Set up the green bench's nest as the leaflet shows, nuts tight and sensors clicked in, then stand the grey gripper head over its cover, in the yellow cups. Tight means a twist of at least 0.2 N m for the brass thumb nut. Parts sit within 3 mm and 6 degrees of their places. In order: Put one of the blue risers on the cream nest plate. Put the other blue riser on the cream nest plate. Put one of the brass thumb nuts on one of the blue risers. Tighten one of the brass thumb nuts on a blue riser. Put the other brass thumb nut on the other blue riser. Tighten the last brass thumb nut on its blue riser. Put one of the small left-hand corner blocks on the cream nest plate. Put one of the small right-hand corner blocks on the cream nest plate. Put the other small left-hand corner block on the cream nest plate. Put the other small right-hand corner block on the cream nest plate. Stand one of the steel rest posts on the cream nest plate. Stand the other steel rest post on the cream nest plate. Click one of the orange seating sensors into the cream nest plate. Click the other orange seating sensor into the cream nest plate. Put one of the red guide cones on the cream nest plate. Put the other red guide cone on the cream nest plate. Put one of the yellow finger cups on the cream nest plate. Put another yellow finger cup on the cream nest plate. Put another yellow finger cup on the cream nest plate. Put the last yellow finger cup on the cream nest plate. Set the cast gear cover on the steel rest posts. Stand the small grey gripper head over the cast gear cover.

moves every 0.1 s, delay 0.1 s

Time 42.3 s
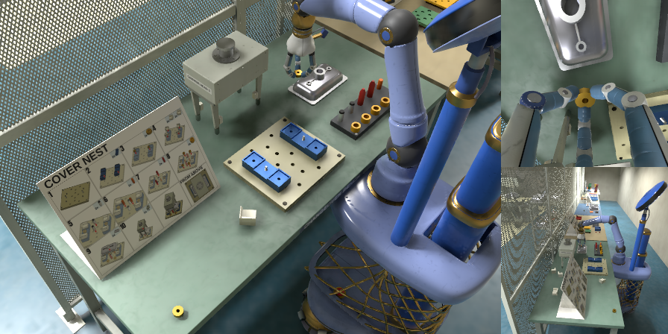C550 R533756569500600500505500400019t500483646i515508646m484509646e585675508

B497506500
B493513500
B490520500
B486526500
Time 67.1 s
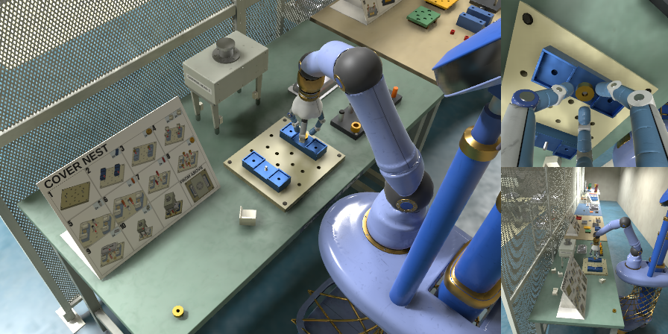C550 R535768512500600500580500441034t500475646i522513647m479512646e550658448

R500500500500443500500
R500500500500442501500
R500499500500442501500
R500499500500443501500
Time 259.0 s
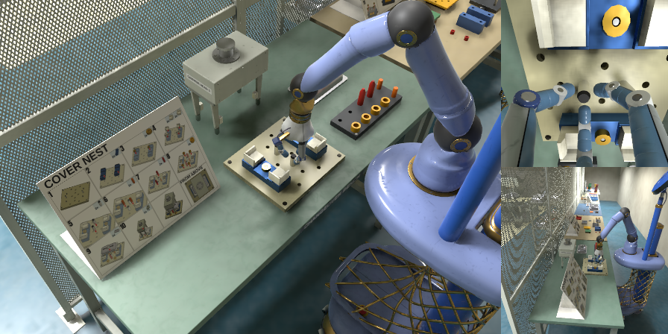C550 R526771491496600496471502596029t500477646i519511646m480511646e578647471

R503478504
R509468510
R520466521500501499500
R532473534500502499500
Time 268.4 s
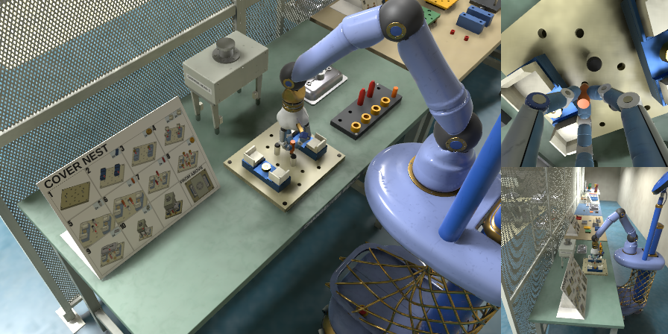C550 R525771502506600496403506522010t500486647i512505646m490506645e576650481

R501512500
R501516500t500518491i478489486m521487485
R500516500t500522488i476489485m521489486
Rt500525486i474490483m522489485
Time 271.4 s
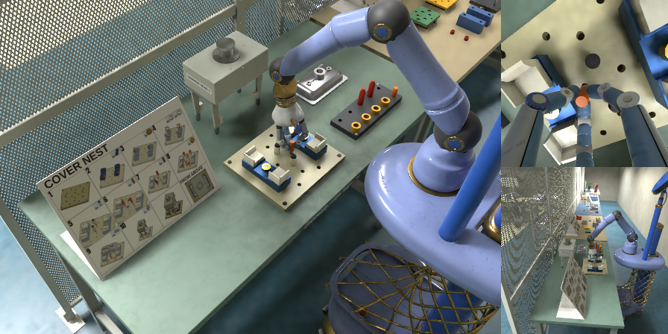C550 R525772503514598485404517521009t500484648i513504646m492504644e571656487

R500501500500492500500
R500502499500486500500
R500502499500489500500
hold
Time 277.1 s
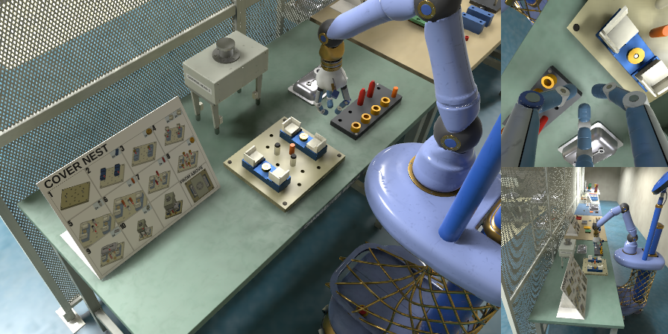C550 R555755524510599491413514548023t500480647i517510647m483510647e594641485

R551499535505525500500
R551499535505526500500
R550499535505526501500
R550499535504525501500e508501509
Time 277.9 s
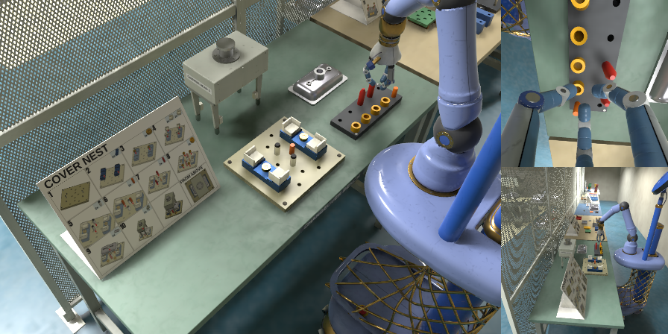C550 R600754556502600497469503595023t500480647i517510647m483510647e605640493

R542520530502515501500
R530531521502511501500
R517535512502507500500
R507529505
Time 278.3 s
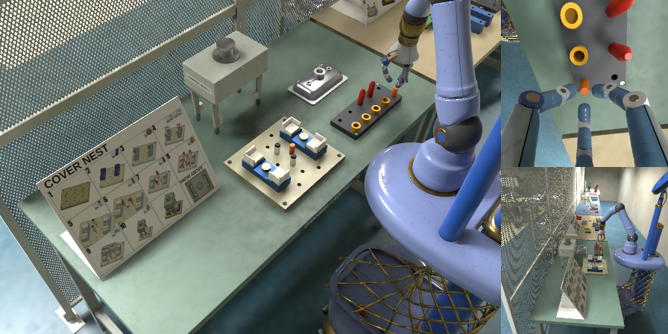C550 R615762567500600499487501599023t500480647i517510647m483510647e607646505

R501522501
R499518500
R499513499
hold
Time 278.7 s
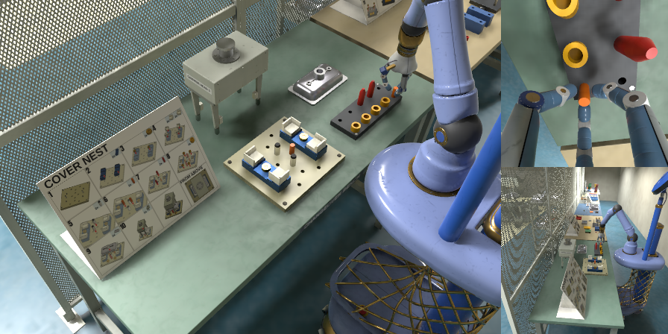C550 R617773568500600500490500599023t500480647i517510647m483510647e606651512

hold
hold
hold
Rt500506500i496498500m505498500
hold
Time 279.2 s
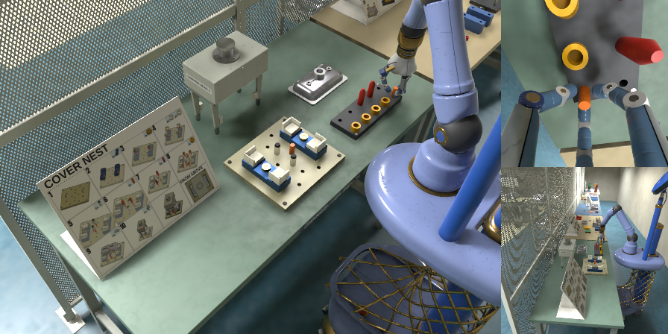C550 R616774568500600500490500599023t500480647i517510647m483510647e606651513

Rt500506500i496498500m505497500
Rt500506500i496497500m505497500
Rt500501500i496497500m500499500
Rt500505497i495497497m506496496
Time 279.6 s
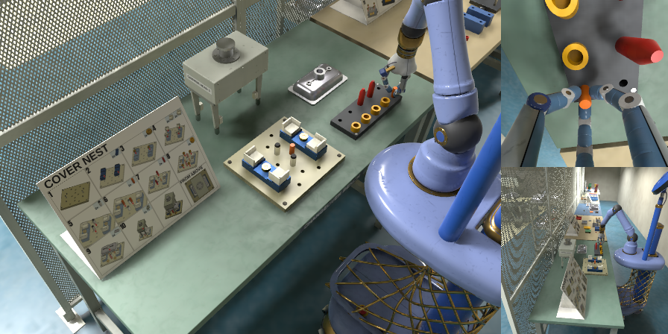C550 R616774568500600500490500599013t500487648i513508647m487508648e606651513

Rt500513492i485491490m517490489
Rt500517490i482490487m521488486
R500497500t500515492m519489488
R500492500i483490489m519489488
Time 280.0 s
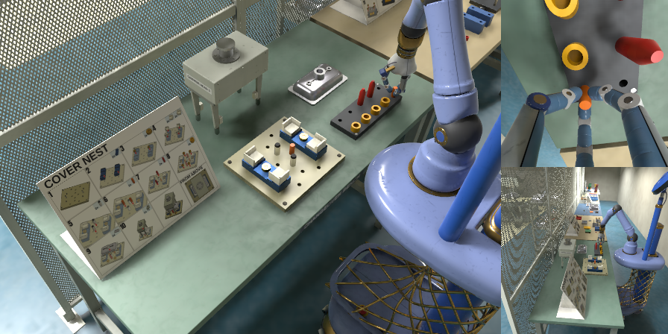C550 R616774568500600500490500599010t500488646i511507646m488507646e606651513

R500487500
R500484500
R498476498500497500500
R492465494499493500500
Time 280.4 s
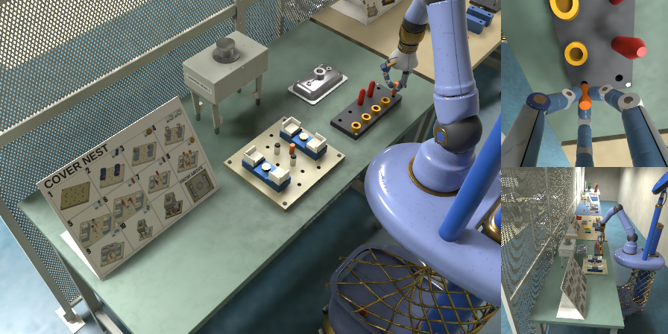C550 R616768568500600501489499599010t500488646i511507646m488507646e606649510

R481461486499488500500t500515492i482489488m521488487
R468464476500483500500t500517491i479488486m523487485
R458473467500478500500t500519489i477487484m525486482
R451483462499473500500t500520488i476486482m526485481
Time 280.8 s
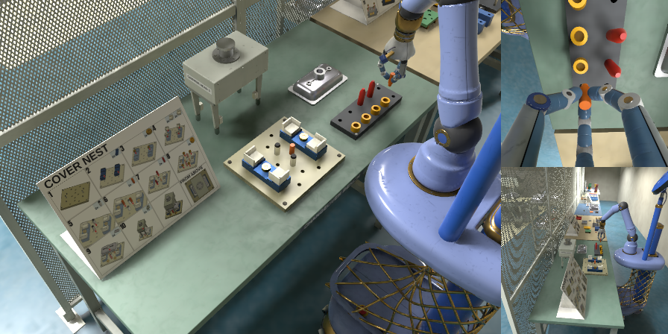C550 R606753560500600501470499595010t500488646i511507646m489507646e608642497

R448492461499469500500
R447497460499466500500
R448499459499464500500
R447500459499462500500
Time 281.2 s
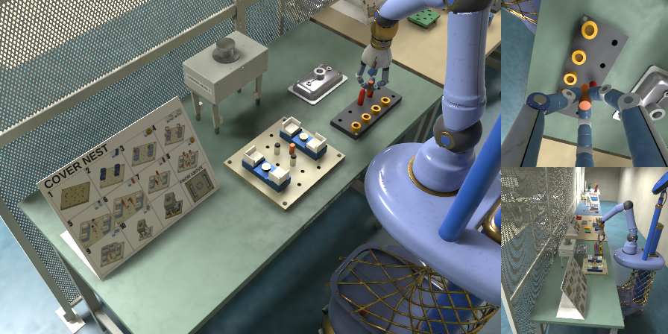C550 R588750546500600501436500577009t500488646i511507646m489507646e609637484

R447500460499461500500
R446500460499460501500
R447500460499461501500
R447500460499461501500
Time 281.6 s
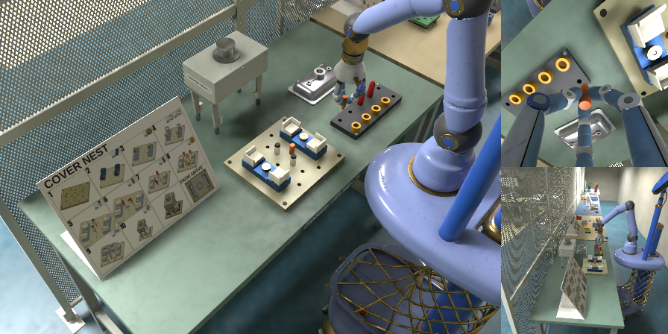C550 R563750527501600500403501525009t500488646i511507646m489507646e607636480

R446500460499461501500
R446500460499462501500
R447502460499465501500
R447505460499468501500
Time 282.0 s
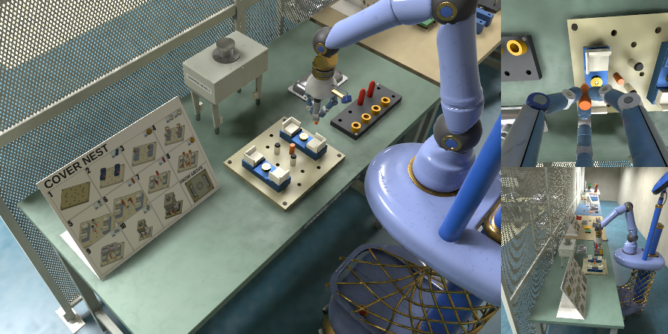C550 R543750512501600500403501477009t500488646i511507646m489507646e599638478

R449512462500472501500
R451521463500475501500e461517499
R461531471499480501500e462520500
R475539481499485501500
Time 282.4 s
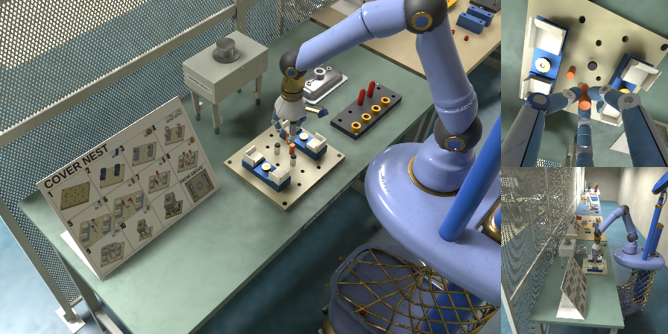C550 R520756494501600500423501436009t500488646i511507646m489507646e586644479

R487537491500490501500
R495527497
R499516499
Rt500517491i479488486m524487484
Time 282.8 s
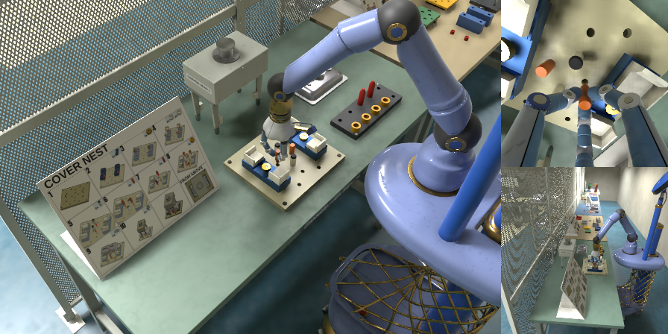C550 R515770490501600500432501427009t500488646i511507646m489507646e574651480

Rt500514493i483490490m519490488
hold
Ri483490489
R500500501
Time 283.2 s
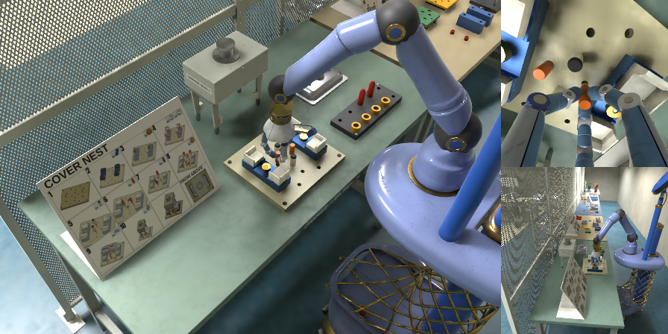C550 R515770490500600500431500427010t500488646i512507646m489507646e574652480

R501501501499500501500
R501503501
R501503500
R500504500
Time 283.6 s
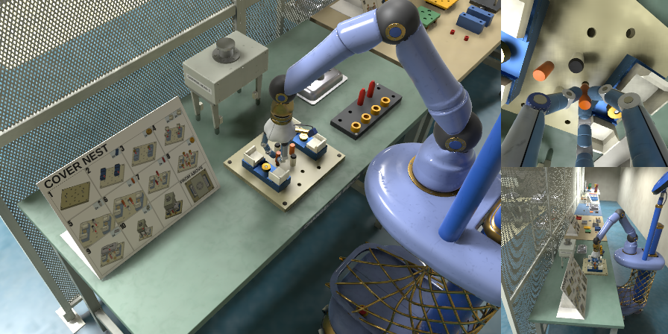C550 R515771490499600500432499427010t500488646i512507646m489507646e574652481

R500505500
R500505500
hold
hold
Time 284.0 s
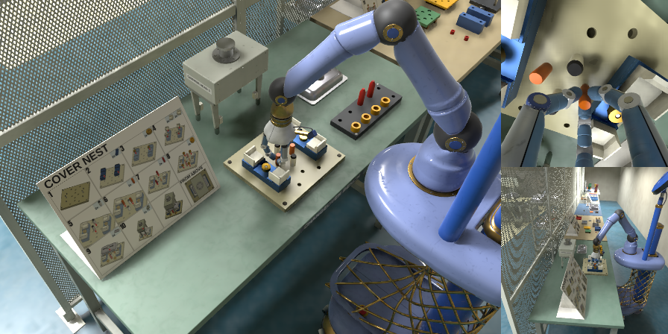C550 R515773490499600499431499427010t500488646i512507646m489507646e573653481

hold
R500503501
R500506501
R500507500
R500507500
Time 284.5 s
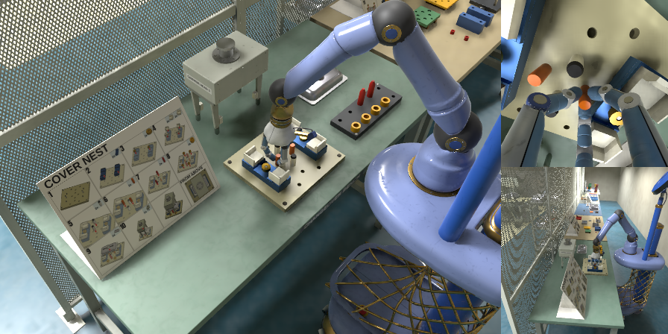C550 R515774490499600499432499427010t500488646i512507646m489507646e572653481

Rt500516491i480489487m522488486
Rt500518490i477488485m524487484
Rt500519489i475487483m526486482
Rm526485481
hold
R500503501
R500500501
R500499500
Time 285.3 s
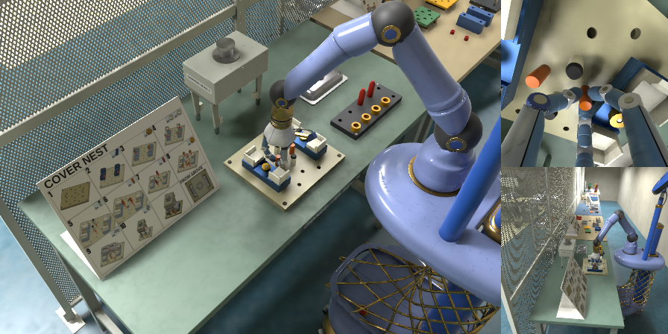C550 R515775490499600500431499427009t500488646i512507645m489507646e572653481

R500498500
hold
R500498501t500517491i477488485m524487484
Rt500519489i475486482m526485481
hold
Rt500515492i480489487m520488486
Rt500505498i493496497m507496497
Rt500499500i500501500m499500500
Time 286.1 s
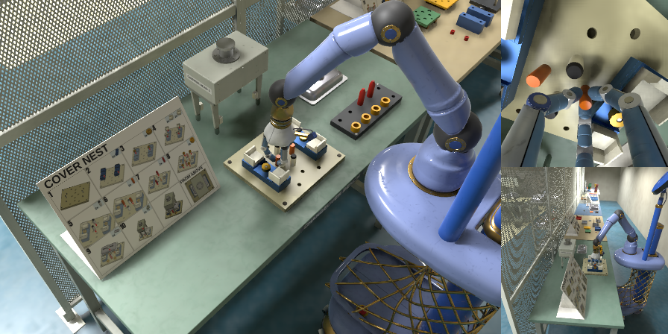C550 R515775490499600499432499427010t500488646i512507646m489507646e572653481

Rt500499500i501501500m499501500
R500499500t500498499i501501499m499501499
Rt500498499i501501499m498501499
Rt500494500i504502500m495502500
Ri505502500
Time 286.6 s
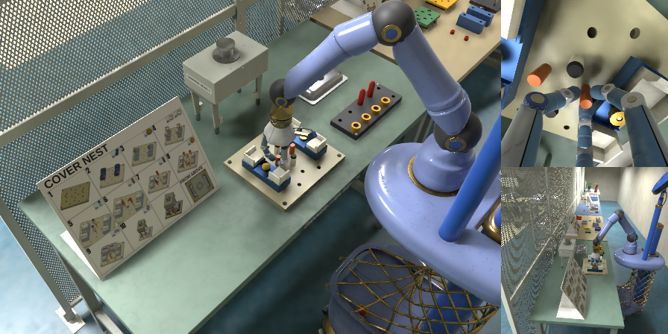C550 R515774490499600500431499427015t500486646i515509646m487509646e572653481

Rt500495501i503501501
Ri501500500
R500499500m499500500
R500494500
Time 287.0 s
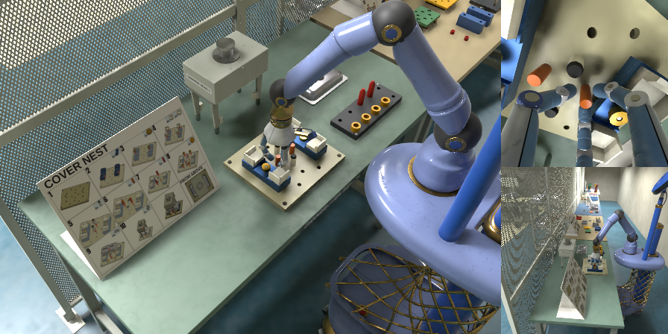C550 R515774490499600500431499427025t500479647i518511647m482511647e572653481

R500488500
R500483500
R502479502
R510473509500503500500
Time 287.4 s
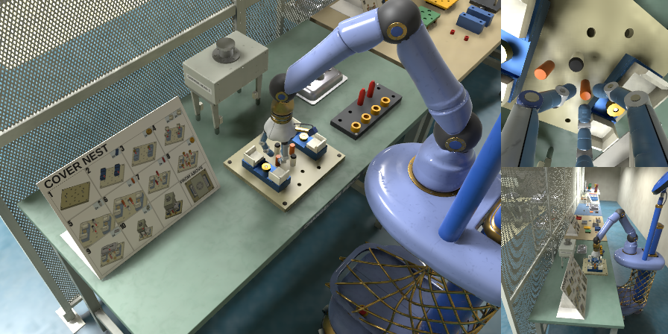C550 R515769491499600500431499427025t500479647i518510646m482510647e574651481

R521470519500507499500
R533476531500512499500
R542486540500515499500
R547493544500519500500
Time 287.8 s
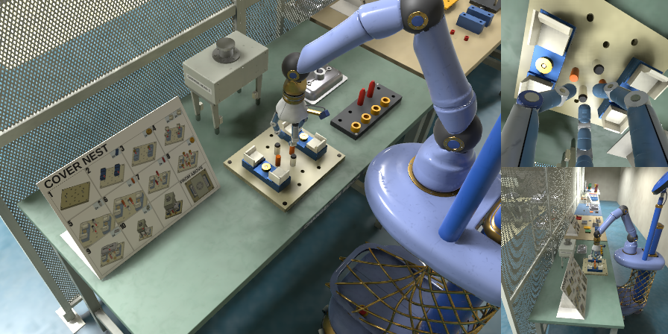C550 R525758500499600500423499436026t500479647i518510646m482510647e585645481

R548495545500521500500
R547495544500522499500
R547495544500523499500
R546495544500524499500
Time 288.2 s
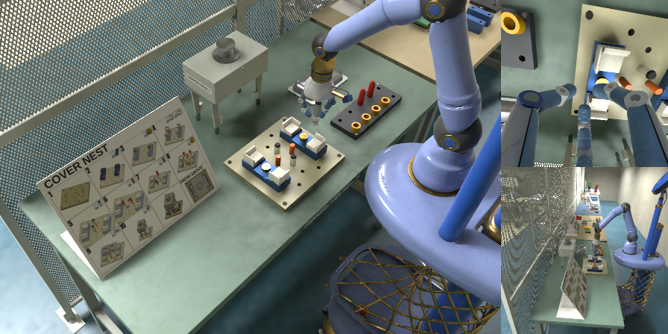C550 R543756517499600500409499458026t500479647i518510646m482510647e596640483

R547495545500525499500
R546495544500524499500
R547495544500522499500
R547495544501520499500
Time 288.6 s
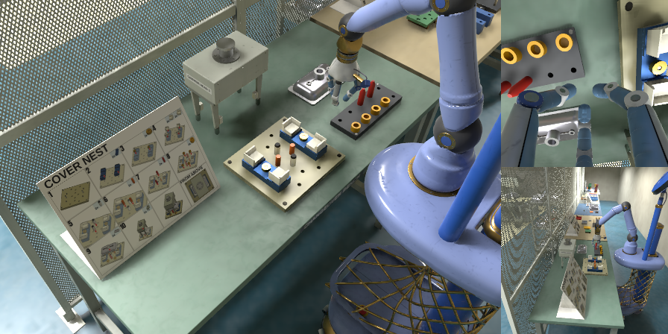C550 R565754538499600499400499496026t500479647i518510646m482510647e602639487

R546498544501518499500
R541510540500515499500
R534524533500512499500
R520534520
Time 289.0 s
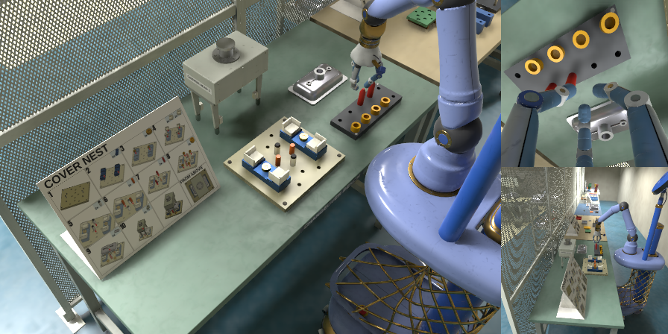C550 R583756555499600499402500521026t500479647i518510646m482510647e605641494

R507535506501502500500
R500530499
R499522499
R499512500e493505505
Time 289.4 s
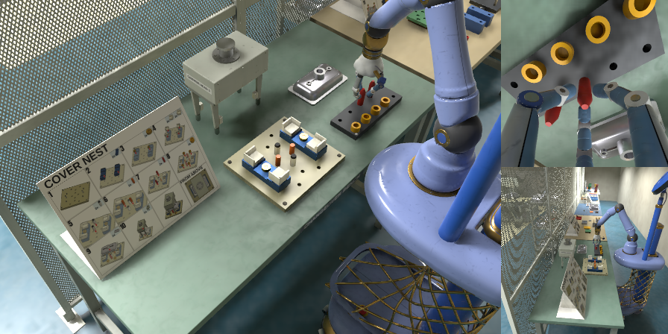C550 R587769559500600499403500524026t500479647i518510646m482510647e602647504

hold
hold
hold
Rt500503500i498499500m503499500
Rt500505500i496498500m504497500
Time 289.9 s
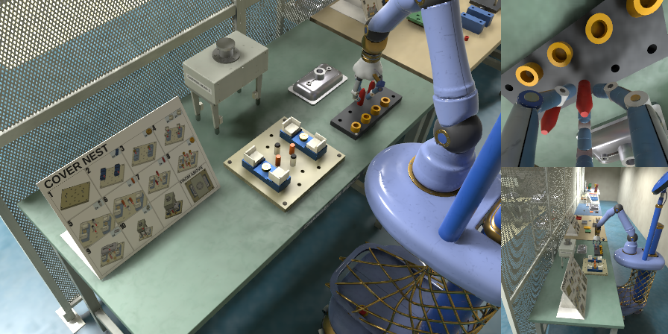C550 R587771559500600500403500524026t500479647i518510646m482510647e601648505

Rt500505500m504497500
Rt500505500i496498500m505497500
Rt500501500i498499500m505498500
Rt500504498i495497498m506497497
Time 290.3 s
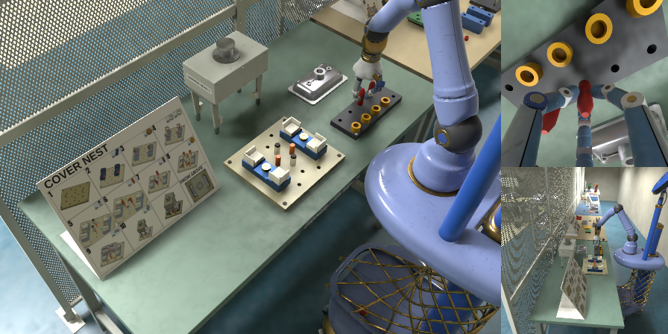C550 R587771559500600500403500524017t500484647i515509647m486508647e601648505

Rt500512493i485491491m515491490
Rt500516491i480489487m519489487
Rt500515492i481489488m517490488
R500495500m517490489
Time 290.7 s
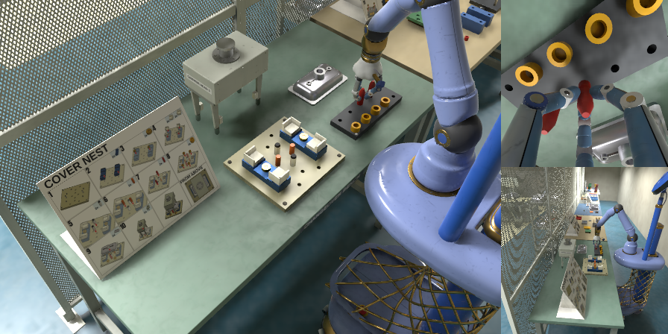C550 R587771559500600500403500524014t500485646i514508646m488507646e601648505

R500489500t500514493
R500484500
R500481500
R496472497500498500500t500515492i481489488m518489488
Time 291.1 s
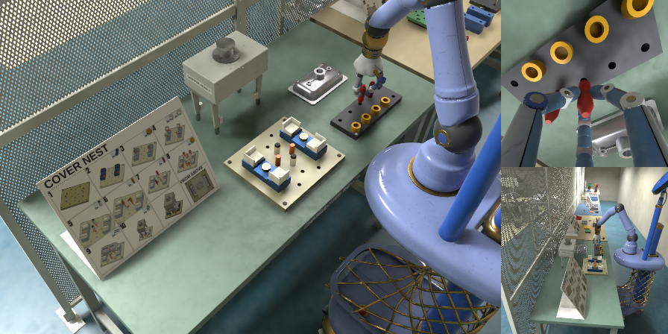C550 R586766558500600500403500524014t500485646i514508646m488507646e602646503

R489463493500497500500t500516492i480488488m519489488
R475462485500495500500t500517491i479487486m520488487
R463467477500494499500t500519490i476486484m522487485
R454477471500492499500t500520489i475485482m524486483
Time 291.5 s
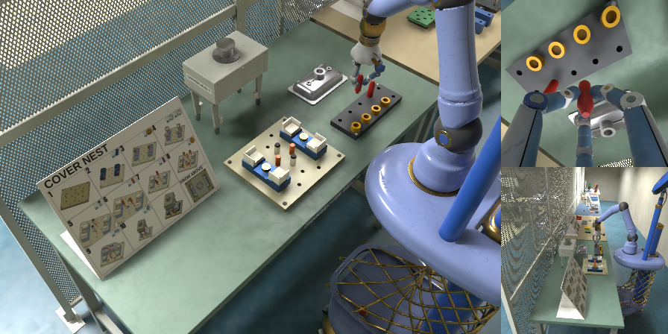C550 R581754555499600500402499520014t500485646i514508646m488507646e604641494

R450487468499491500500
R447494467499490500500
R446497467499489500500
R446499466500488501500
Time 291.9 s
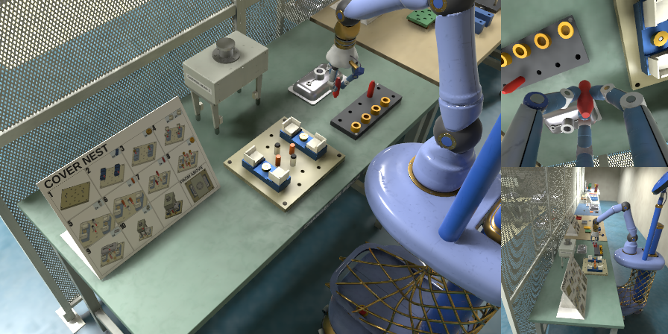C550 R558747540501600500400501506013t500486646i514508646m488507646e602639487

R447500467500489501500
R447500467500489501500
R446501467500489501500
R448504467499490501500
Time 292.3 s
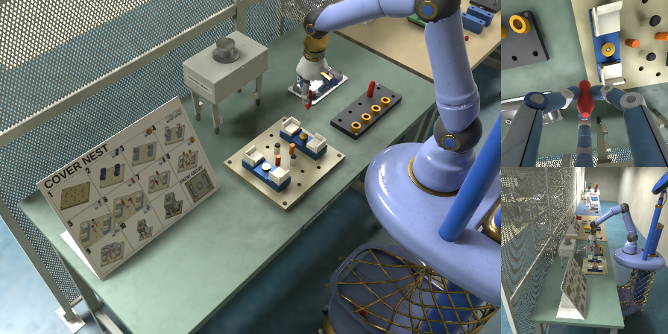C550 R535747526500600500401500489013t500486646i514508646m488507646e594642485

R448508467499490500500
R450517469500491500500
R456527473500493501500
R469535481500495501500e470520499
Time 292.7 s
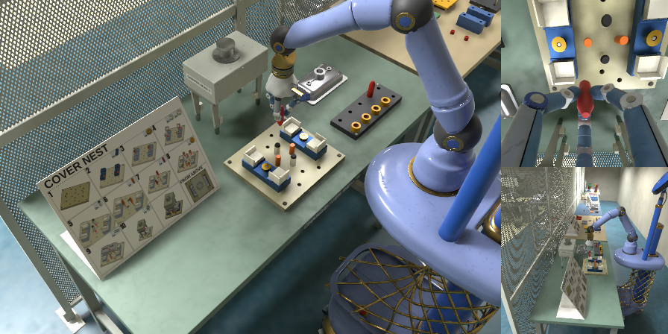C550 R514752513501600500403501476013t500486646i514508646m488507646e581648485

R482539489500496501500e475519500
R492531496
R499521500
R501509501
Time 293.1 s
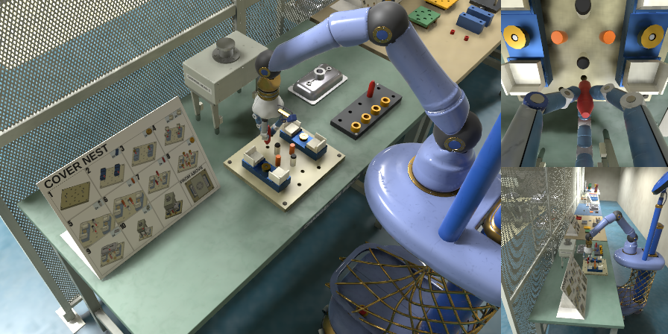C550 R507766508501600500404501472013t500486646i514508646m488507646e570656485

R501503500500500501500
hold
hold
hold
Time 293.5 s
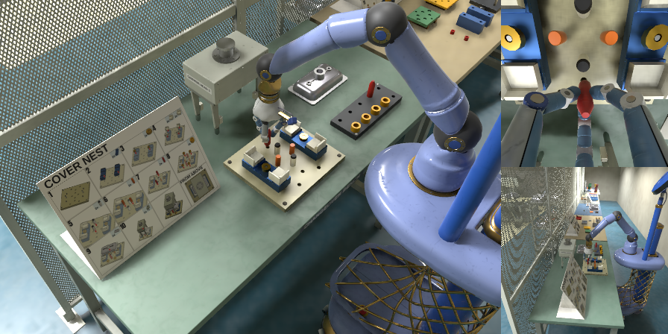C550 R507767508500600500404500472013t500486646i514508646m488507646e569656485

hold
R501502501499500500500
R501503502498500500500
R501502502
hold
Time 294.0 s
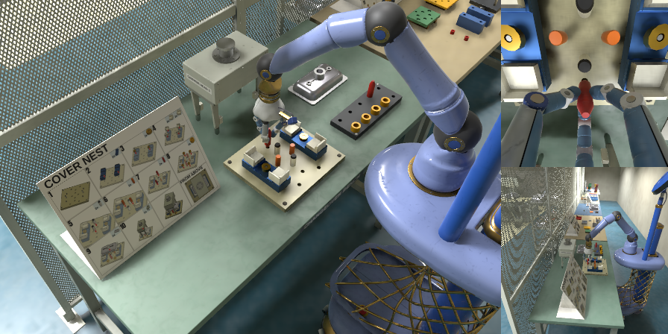C550 R507768509500600499404500472013t500486646i514508646m488507646e569657486

hold
R500500500
hold
R500501499
hold
R500501499
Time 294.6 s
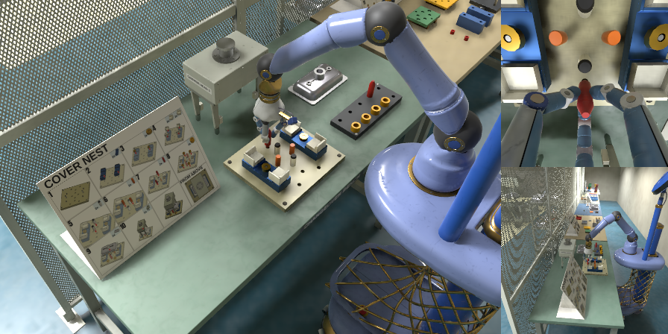C550 R508769508500600498404500472013t500486646i514508646m488507646e569657487

R500502499
R501504500
R501506500
R500507500t501519489i475484482m523485483
